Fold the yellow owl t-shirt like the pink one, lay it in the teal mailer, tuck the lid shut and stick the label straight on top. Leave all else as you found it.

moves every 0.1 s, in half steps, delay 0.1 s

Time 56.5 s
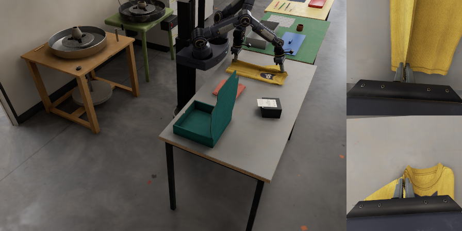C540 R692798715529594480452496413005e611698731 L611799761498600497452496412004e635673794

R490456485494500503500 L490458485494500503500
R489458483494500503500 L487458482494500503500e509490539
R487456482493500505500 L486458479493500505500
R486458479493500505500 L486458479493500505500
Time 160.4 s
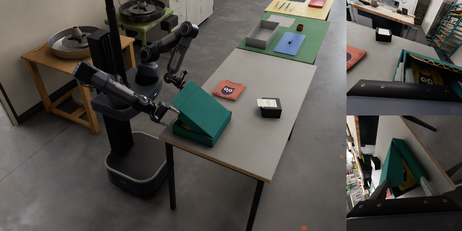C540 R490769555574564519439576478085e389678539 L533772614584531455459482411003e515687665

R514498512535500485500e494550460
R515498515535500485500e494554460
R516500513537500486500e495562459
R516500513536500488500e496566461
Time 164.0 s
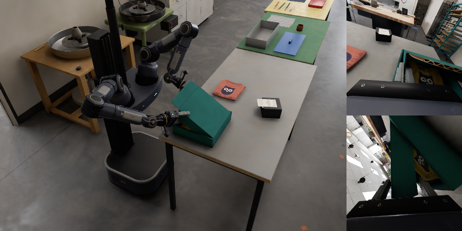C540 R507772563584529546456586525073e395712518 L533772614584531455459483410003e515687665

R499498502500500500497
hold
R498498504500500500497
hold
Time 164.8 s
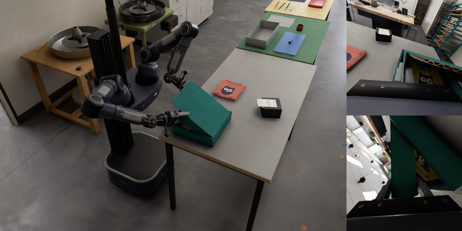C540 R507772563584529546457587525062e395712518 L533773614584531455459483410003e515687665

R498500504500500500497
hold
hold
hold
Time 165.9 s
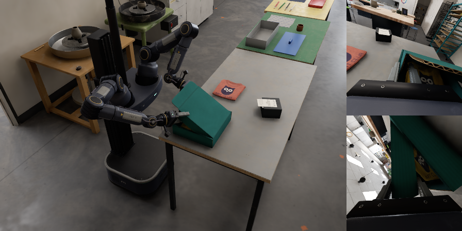C540 R507772563584528546457587525060e394714518 L533773614584531455459483411024e515687665

hold
L496498503
L493498505
L485496508
L476494512503500499500
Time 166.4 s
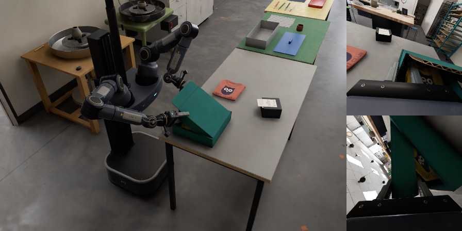C540 R507772564584528546457587525060e394714518 L533772614584531455459483411030e515687665

L469490515504502497500
L466488521504504497500
L467488523504504497500
L475488521504502497500
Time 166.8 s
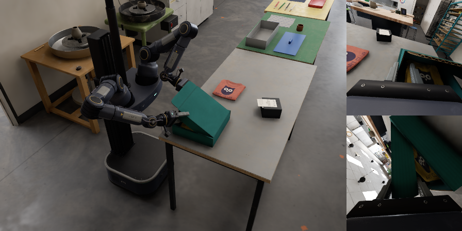C540 R507772564584528546457587525060e394713518 L526770618583531455457485411030e514686664

L487488520507504499500
L498490521514510503500
L505492525517514507500
L509494530520514509500
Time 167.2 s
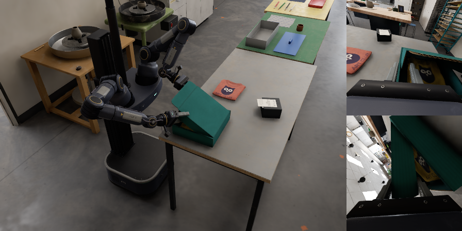C540 R507772564584528546457587525060e394713518 L524768622581535453452492412030e511682667

L509494534520514509500
L509492534520516509500
L507490529520518509500
L507488522523518508500
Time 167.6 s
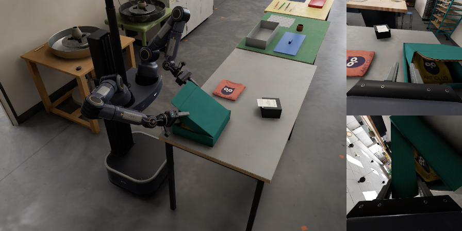C540 R507772564584528546457587525060e394713518 L526767628573547450443501418030e503671684

L509484514524522506500e434462572
L513480509524524506500
L520474506525526504500
L521470502527526505500
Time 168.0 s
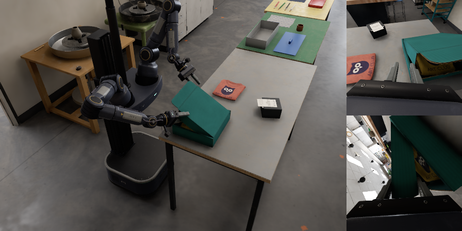C540 R507772564584528546457587525060e394713518 L528764630564558449432510427030e490662698

L521470502525524504500
L520474501522522505500
L515478501520522504506
L507486499516518504500
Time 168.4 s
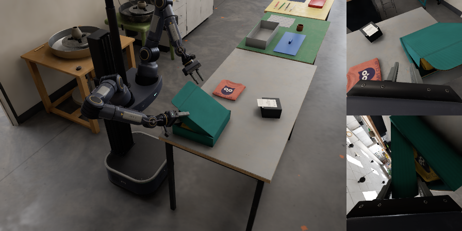C540 R507772564584529546457587525060e394713518 L533758631552570450419520445030e477658703

L501494498512512504500
L502494501508508502500
L504486500505508498500e464486453
L504488500505508498500e467488455
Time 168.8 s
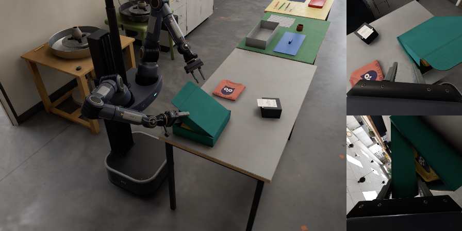C540 R507772564584529546457587525060e394713518 L534756630545575451414522454036e471655697

L503490499507506499500e472492455
L503490504509508500506e471492457
L501484498512514499500e466494450
L498480492517522498512e462496443
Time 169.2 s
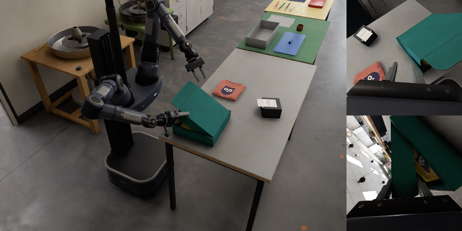C540 R507772564584529546457587525060e394713518 L535754630543577453411525461036e464653688

L494478486522526498500e463500442
L491478479522526498505
L487480473522526498500
L486482467522526498506
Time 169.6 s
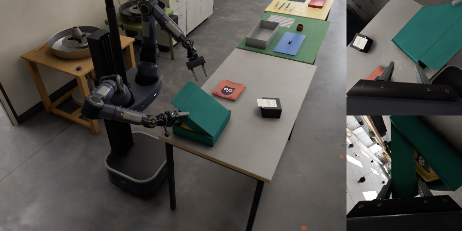C540 R507772564584529546457587525060e394713518 L534749626535583457406530482053e457652676

L483484464520526497500
L482488461519526499505
L482492461519526499500
L482496461519526499506e480518439
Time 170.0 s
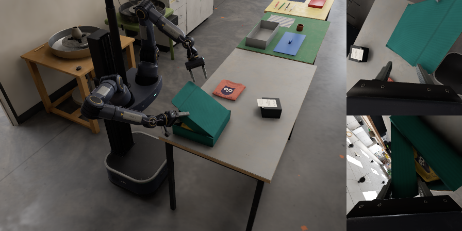C540 R507772564584529546457587525060e394713518 L530747618529589464406532505064e451654666

L481498460519522499500e478520440
L477500458518518501505e482520449
L474500455515516501500e485520456
L474500452515514501500e479528446
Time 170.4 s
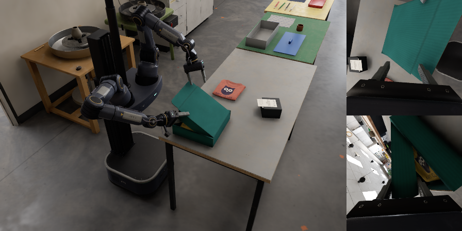C540 R507772564584529546457587525060e394713518 L526746608524593473408530524075e447658654

L471500448515514501500e474534438
L470500445515516501500e477534445
L468500442515516501500e484530453
L468500442515514501500
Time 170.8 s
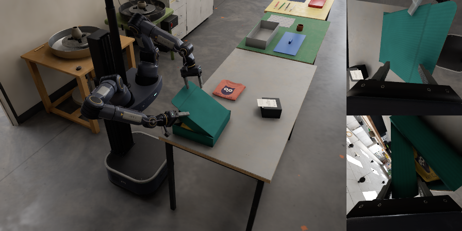C540 R507772564584529546457587525060e394713518 L520747596520596482411526538075e442664642

L469500447512512502500
L474500456511510501500
L481498472507508499500
L487498482
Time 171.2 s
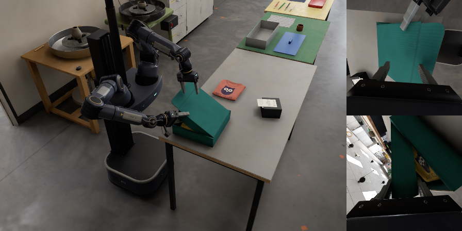C540 R507772564584529546457587525060e394713518 L515747586518598489414521547075e440670635

L495498493500502500500
hold
hold
hold
hold
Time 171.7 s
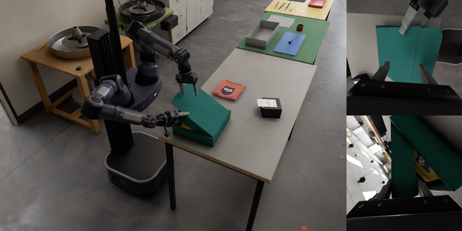C540 R507772564584529546457587525060e394713518 L514747584518598490415521548075e440671633

hold
L501498503
hold
hold
L500500504
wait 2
L496498503
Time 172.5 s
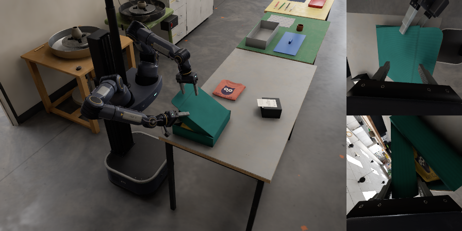C540 R507772564584529546457587525060e394713518 L514747584518598490415521548075e440671633

L496500503
L494502503
L491504504
L487508502500498500500
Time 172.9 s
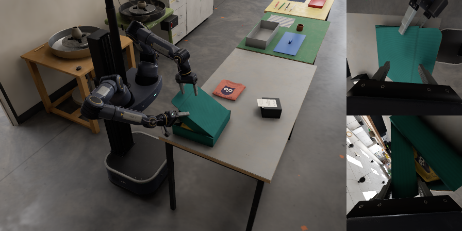C540 R507772564584529546457587525060e394713518 L513747584518598490415521548075e440671633

L487510502
L486512504500498500500
L487514507
L487516507
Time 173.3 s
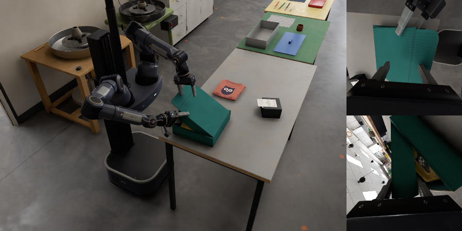C540 R507772564584529546457587525060e394713518 L510750584518598490414521547075e438672633

L490518506
R499498502 L493520505
L495522504501500503500
L498524504
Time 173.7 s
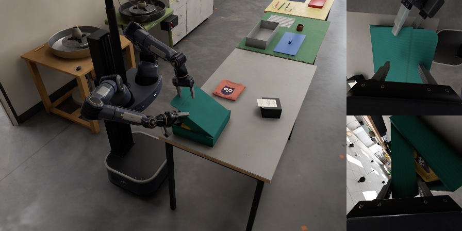C540 R507773563584528546457587525060e394714518 L509753585518598490414521547074e436672633

L498526504
L497526505500500500500
L494526506
L495524504
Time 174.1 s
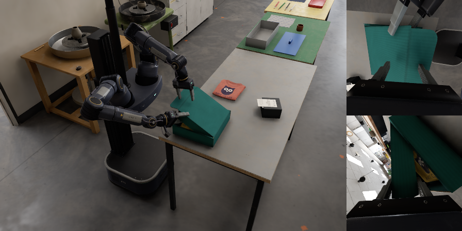C540 R507773563584528546458587524060e394714518 L508757585516598491414518547074e437673632

L498524504500500500500
L503524499
L508526498502500501500
L511524497
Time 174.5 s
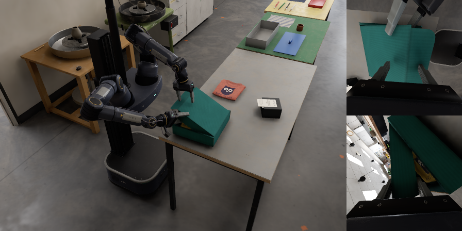C540 R507773563584528546458588524060e394715518 L508761585515598492414517547075e438674630

L514522496500500500500
L516520495
L516518495500500500500
L514514496
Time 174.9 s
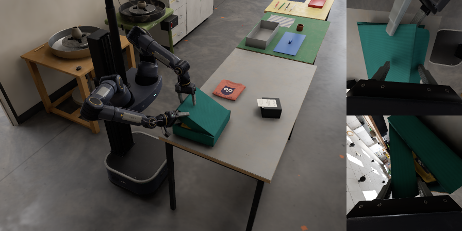C540 R507772563585528546458588524060e394715518 L511764584513599493413515548075e441676628

L513510498
L511508497
R497498505501500503500
hold
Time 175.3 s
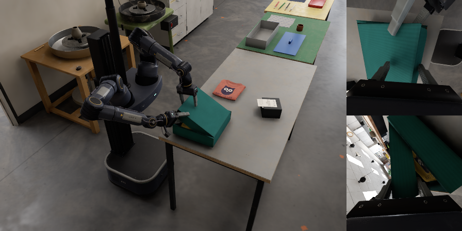C540 R507772563585528545458587525060e394715518 L512765583513599493413514548075e444678626

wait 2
L504502500499498497494
L504504500500498500500
hold
L504506500501500503500
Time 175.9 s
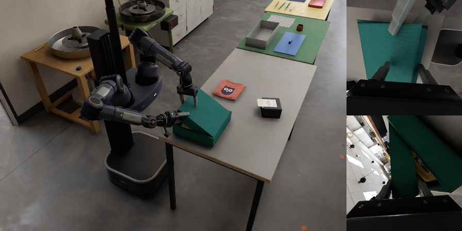C540 R507772563585528545457587525060e394714518 L513766583512599494413514548075e444678626

L504506500501500503500
L505506498501500503500
L504506497501500503494
L503506499501498503500
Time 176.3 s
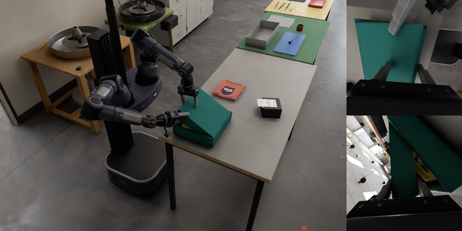C540 R507772563585528545457587525060e394715518 L513766583509599495413510548070e446679625

L503506499502498501495
L504506500
hold
hold
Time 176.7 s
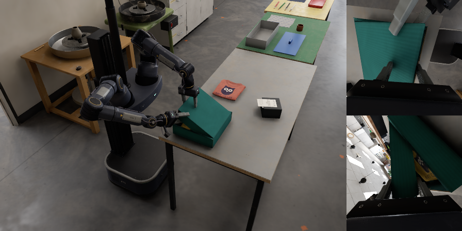C540 R507773563585528545458587526060e393715518 L513767582508600496413509548061e447679624

R496496507499498502525
hold
hold
hold
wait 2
